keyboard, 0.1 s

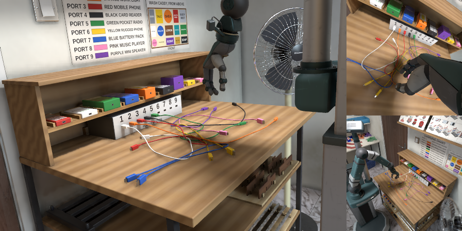R 117 161 893, 5 93 -38, -47 35 81, 29, tips 15 25 124, 24 69 125, 6 69 125. Base. Camera 1117, -2 25 97, 100 8 0

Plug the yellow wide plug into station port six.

> d2 f11 s9 i3 q5 j1
